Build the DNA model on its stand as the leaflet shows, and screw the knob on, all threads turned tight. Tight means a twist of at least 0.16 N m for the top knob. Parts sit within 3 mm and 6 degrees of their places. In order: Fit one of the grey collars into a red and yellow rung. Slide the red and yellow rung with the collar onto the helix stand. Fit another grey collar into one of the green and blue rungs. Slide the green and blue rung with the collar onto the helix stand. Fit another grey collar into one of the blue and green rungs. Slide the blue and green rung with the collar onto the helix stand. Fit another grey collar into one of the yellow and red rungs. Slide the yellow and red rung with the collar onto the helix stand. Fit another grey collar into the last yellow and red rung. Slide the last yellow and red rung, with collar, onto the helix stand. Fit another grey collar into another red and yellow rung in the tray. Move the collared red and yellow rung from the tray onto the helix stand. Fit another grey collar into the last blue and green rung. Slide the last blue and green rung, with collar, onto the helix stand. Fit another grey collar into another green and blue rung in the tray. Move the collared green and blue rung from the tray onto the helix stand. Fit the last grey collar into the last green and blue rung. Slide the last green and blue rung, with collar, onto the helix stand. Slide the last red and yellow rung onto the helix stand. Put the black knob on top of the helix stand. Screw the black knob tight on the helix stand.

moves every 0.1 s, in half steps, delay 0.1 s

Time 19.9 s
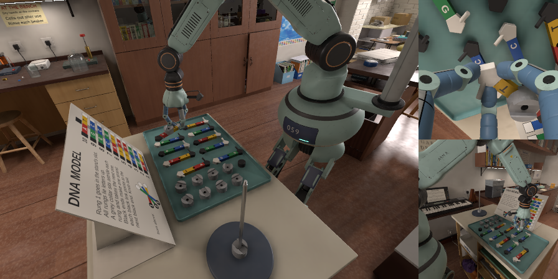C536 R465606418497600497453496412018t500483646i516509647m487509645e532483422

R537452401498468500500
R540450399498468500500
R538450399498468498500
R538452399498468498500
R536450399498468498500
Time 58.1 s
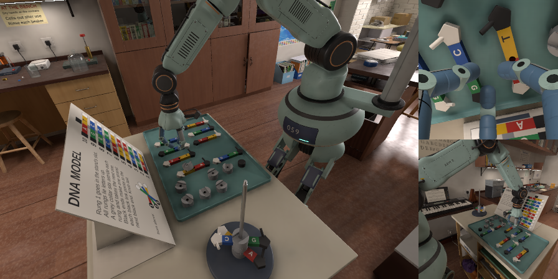C536 R462617403500600500458500409021t500482645i517510646m485508645e526494414

R457508576502548500500t500505500i496498500m504498500
R471510550500532500500t500505500i496498500m504498500
R486506522t500505500i496498500m504498500
R499502504t500505500i496498500m505498500
Rt500505500i496498500m504498500
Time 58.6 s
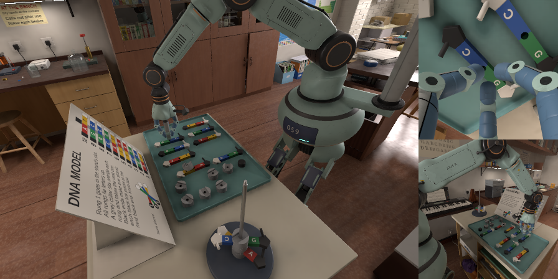C536 R453618420501600500428500430011t500487647i513507647m489506647e520499422

Rt500505500i496498500m504498500
Rt500494500i504502500m494503500
R500496498t500484500i515509500m483510500
R503492496498498500500t500478500i516509500m482510500
R508488489494494499500t500484500
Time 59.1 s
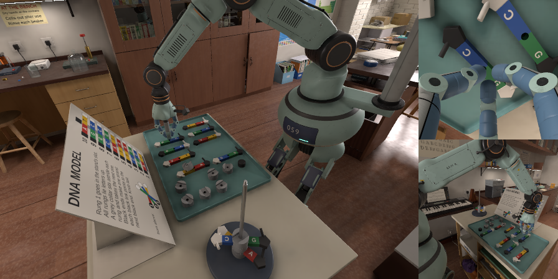C536 R453618420500600500429500430014t500485647i514508647m487507647e520499422

R512488478488490500500m493504500
R519490463482484501500
R526492454478478498500i501501500
R530496446474474498500
R530498442470474495500
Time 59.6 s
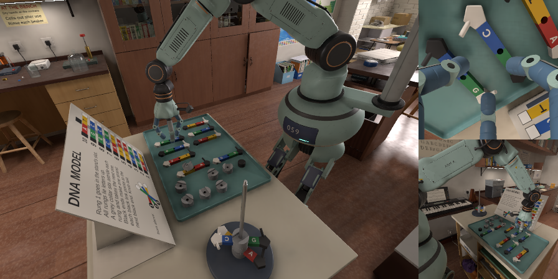C536 R457615412501599487438491422044t500469647i526515647m474515647e523495422

R533498441471474493500
R533500441471472493500
R531500440471472493500
R528500444473474491500
R524504453477478490500
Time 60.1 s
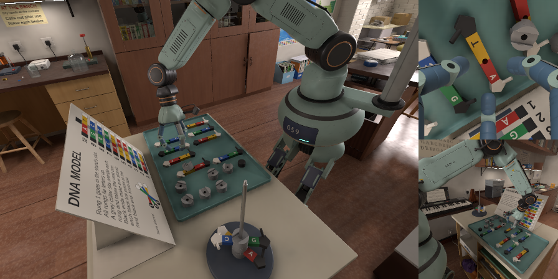C536 R466615395513592464458472414045t500469647i526515647m473515647e522496421

R521504463481484491500
R512504476489490494500
R506504487494494497500
hold
R500502500498500500500
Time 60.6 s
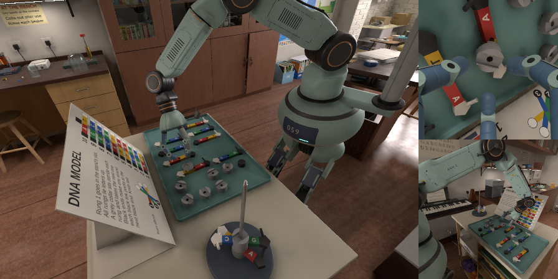C536 R471615386524585454468463413045t500469647i526515647m473515647e520501419

R500502500
hold
hold
R500500498507502497500
R499500496511502494500
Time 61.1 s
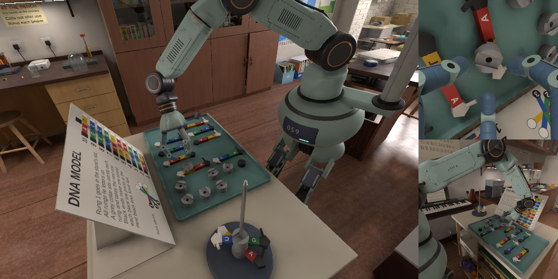C536 R471616386524585453468462413045t500469647i526515647m473515647e519501419

R499500494518504489500
R499502492520506487500
R504508490516506489500
R508518489512504492500
R508526489
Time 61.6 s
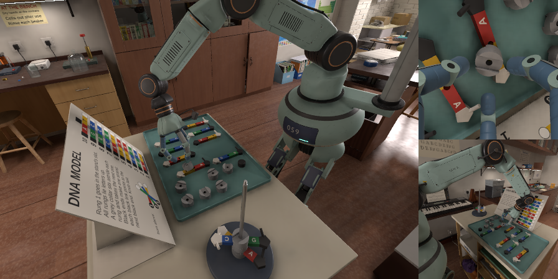C536 R472616384531588465461478411045t500469647i526515647m473515647e519504415

R510528488
R510524490
R507518495
R502510498
hold
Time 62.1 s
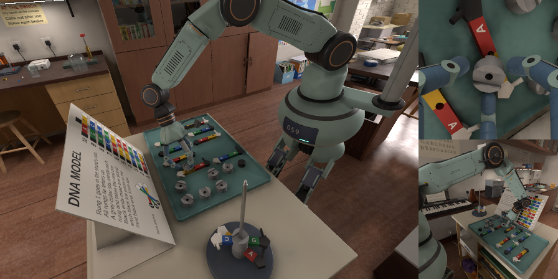C536 R474623382532589467460481410045t500469647i526515647m473515647e518508413

hold
Rt500506500i496497500m505497500
hold
Rt500506500i496497500m505497500
Rt500506500i495497500m505497500
Rt500506500i499500500m505497500
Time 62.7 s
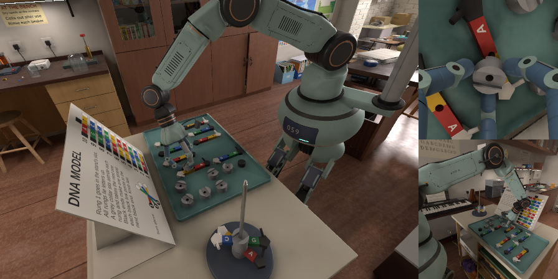C536 R474623381532589467460481410036t500474647i523513647m477513647e518508413

Rt500502499i498499499m502499499
Rt500504498i493496497m506497497
Rt500503498i494496497m505497497
R500498500
R500494500i495497498
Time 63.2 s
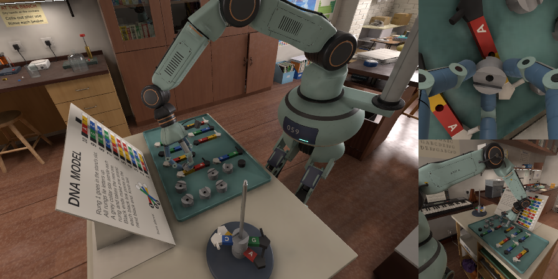C536 R474623381532589467460481410032t500477647i522513647m479512647e518508413

R500488500
R500478500502500500500
R500472500504500503500
R502474498509500508500
R502480498514500513500
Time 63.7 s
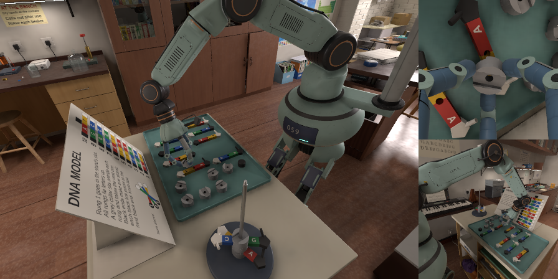C536 R474619381531590468460481410032t500477647i522512646m479512646e519504413

R503484496517500517500
R502490498521500520500
R502492498523500520500
R502492498523500522500
R503492496523500522500
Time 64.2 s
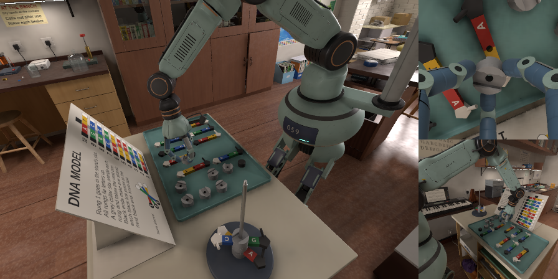C536 R474615382516597484462491408032t500477647i522512646m479512646e527495408

R502492498521500520500
R500494498516500513500t500504498m505498498
R500496498508500510500m505499499
R500498500505500505500
Rt500503499
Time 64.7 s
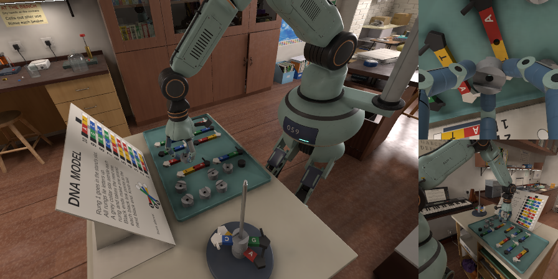C536 R474614381501600499463499407032t500477646i522512646m479512647e533489404

R500500498m505498498
hold
R500500502
R494500511500502500500
R488502522500506500500
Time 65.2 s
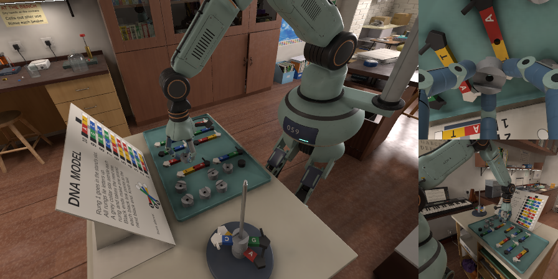C536 R474613381500600500463500407032t500477646i522512646m480512647e533489403

R479504541500512500500
R467504559500518500500
R459506572500524500500
R455508582500526500500
R453506585500526500500
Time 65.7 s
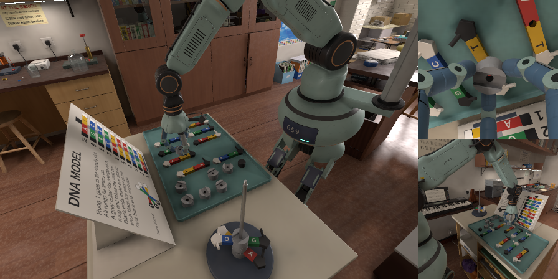C536 R467614394500600500451500413032t500477646i522512646m480512647e529491409

R454508588500528500500
R458510580500526502500
R461512572502522500500
R468512555502518500500
R479514537500512502500
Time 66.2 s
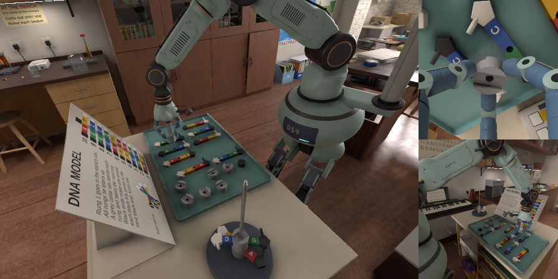C536 R456617415500600500433500426032t500477646i522512646m480512647e521497420

R491514519
R497510508
hold
hold
Ri495498499m504497498
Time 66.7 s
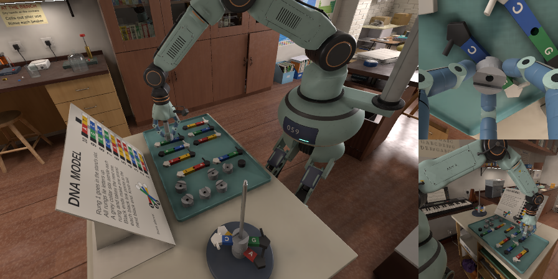C536 R452620422500600500428500431032t500477646i522512646m480512647e519500423

hold
R500502500
R498506500500502500500
R498510500500504500500
R500514500
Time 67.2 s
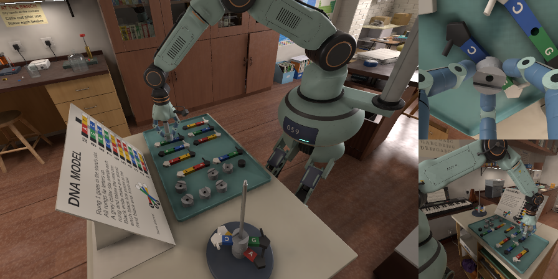C536 R452620422500600500427500431032t500477646i522513647m479512646e519501423

R500514500
R498510502
R497506504
R496502510
R496502513
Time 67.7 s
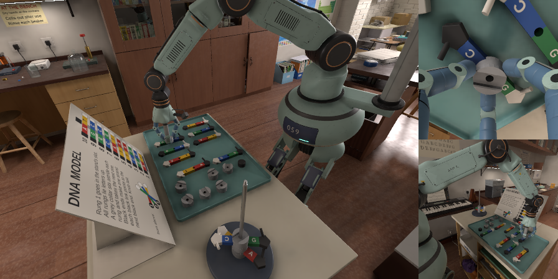C536 R452623422500600500426500432032t500477646i522513647m479512646e518503423

R496502511i495496498m505499499
R496502510
hold
Rt500504499i494497498m505498499
Rt500503499m503498499
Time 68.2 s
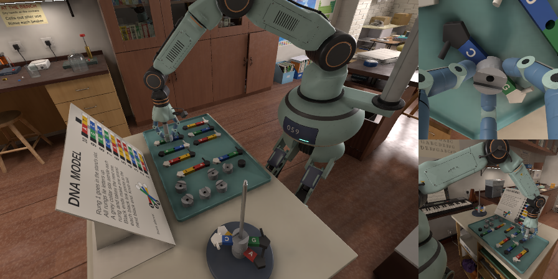C536 R451623425500600500426500432031t500477646i522512647m480512646e517503425

hold
R500500500
R500496500
R500490500
R500486500
R500488500
hold
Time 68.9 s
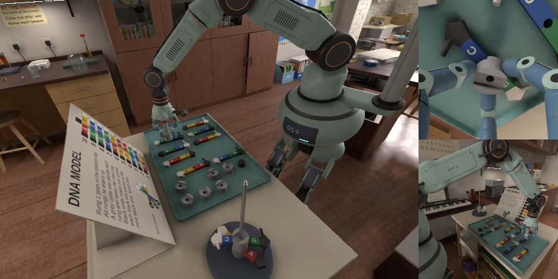C536 R451622425500600500426500432031t500477646i522512647m480512647e518502425

R500498500
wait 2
R500502500
R502506500500498498500
R502508500
R502510498500498500500
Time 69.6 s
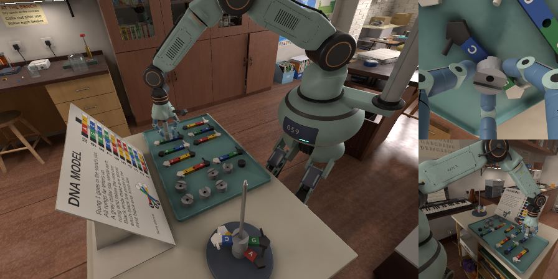C536 R451621425500600500427500432031t500477646i522512647m480512647e518502425

R500508498
R500506500
hold
hold
hold
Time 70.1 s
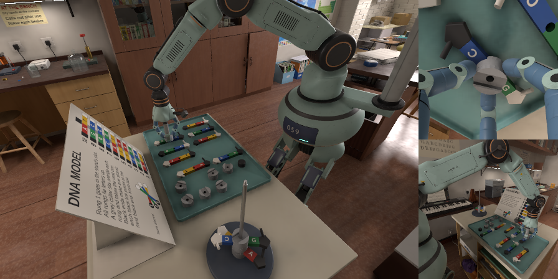C536 R451623425500600500427500431031t500477646i522512647m480512647e518503425

Rt500501500i497498499m502499499
Rt500499500i499500500m501500500
Rt500498500i502501500m498501500
Rt500497500i503502500m497502500
hold
Rt500498500i501501500
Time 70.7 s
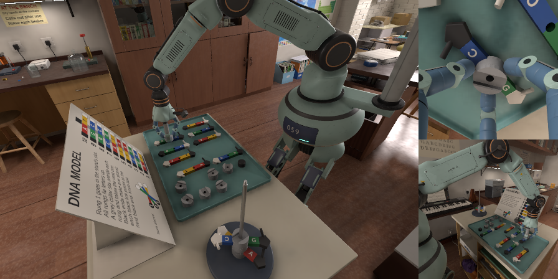C536 R451623425500600500427500431036t500475647i524514647m478513647e518503425

hold
Rt500499500
R500496500
R500490500
R504482501
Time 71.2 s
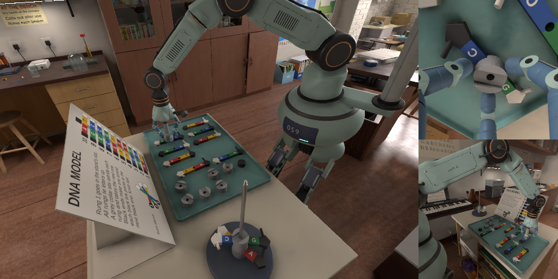C536 R451623425500600500427500431039t500473647i525514647m476514647e518503425

R508474503500502500500
R517474507500506502500i499499500
R531484511499508504500
R540492515497510504500
R542502517497510504500
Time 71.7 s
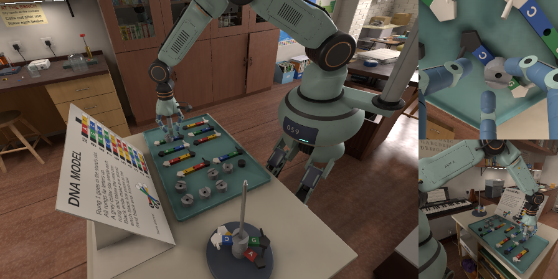C536 R455617426498600500425498434038t500473647i524514647m476514647e521496425

R534508514500508502500
R521510508500506500500
R510506504
hold
hold
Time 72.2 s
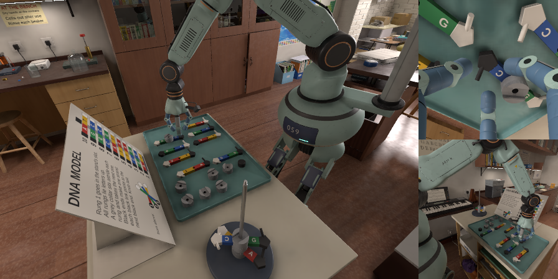C536 R463619429497600499421496439038t500473647i524513647m476514647e524491426

hold
R500508500t500503499i496498499m503498499
R500516500500500502500t500505499i493496498m506497498
R498524500t500502499i497499499m503499499
R500528500t500504499i495497498m505497498
R500524500t500498501i503502501m498501501
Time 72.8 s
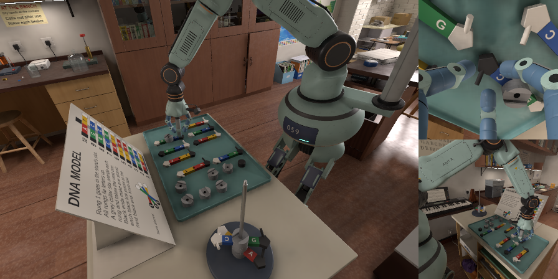C536 R463621429496600498421496439030t500476646i520511646m480512646e523493426

R500518500
R500510500t500498501
hold
hold
Rt500505500i496498500m504498500
hold
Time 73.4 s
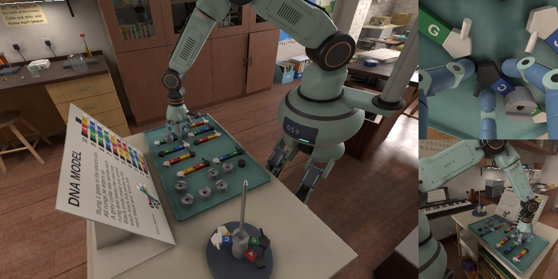C536 R463626429496600498421496439033t500475647i522513647m479512646e521496426

Rt500505500i496497500m504498500
Rt500505500i496497500m504498500
Rt500505500i496497500m504498500
Rt500500499i499500500m504498500
Rt500499499i500500499m504497500
